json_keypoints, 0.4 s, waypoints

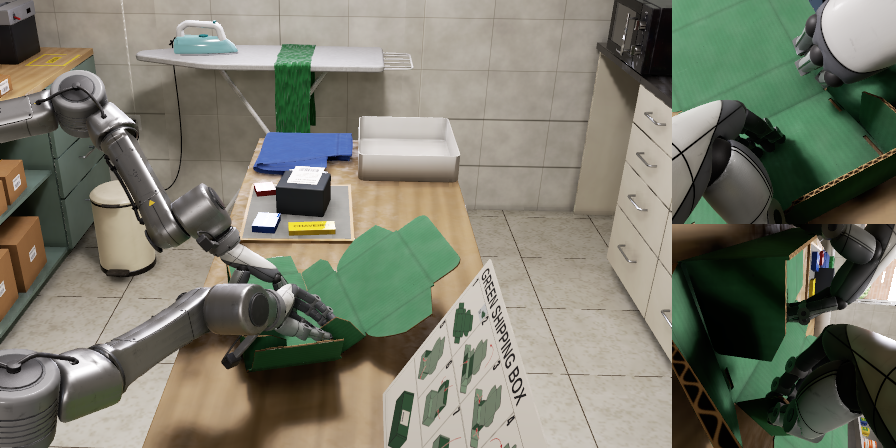R 856 -120 61, 80 0 -60, 0 100 0, 0, tips 17 41 134, 27 55 135, 6 55 135, -12 54 131. L 753 -9 29, -11 -26 -96, -99 3 11, 103, tips 9 7 133, 25 -112 135, 6 -112 136, -11 -112 132. Base. Camera 626 -1158 792, 21 87 -44, 97 -23 1
{"right": {"points": [760.1, -120.4, 134.0, 855.8, -130.2, 61.5, 855.7, -110.2, 61.5], "thumb": [17.0, 41.5, 134.3], "index": [26.5, 54.8, 135.1], "middle": [5.8, 54.9, 134.5], "ring": [-11.9, 53.9, 130.8]}, "left": {"points": [766.5, 22.4, 143.6, 691.9, -6.8, 35.1, 814.3, -11.1, 22.0], "thumb": [9.2, 7.1, 132.9], "index": [24.9, -112.4, 134.9], "middle": [6.2, -112.1, 135.5], "ring": [-11.4, -112.4, 131.8]}, "base": [0.0, 0.0, 0.000]}

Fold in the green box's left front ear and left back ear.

{"right": {"points": [741.9, -119.6, 127.7, 830.3, -129.6, 46.5, 830.2, -109.0, 46.5], "thumb": [22.0, 77.2, 115.6], "index": [20.3, 36.6, 126.0], "middle": [5.6, 48.1, 130.9], "ring": [-11.2, 49.6, 128.9]}, "left": {"points": [771.8, 26.9, 122.9, 690.1, -3.5, 20.5, 809.1, -7.7, -1.5], "thumb": [9.9, 5.6, 133.8], "middle": [4.3, -110.5, 136.9], "ring": [-16.4, -120.9, 129.7]}, "base": [-0.2, -0.3, 0.000]}
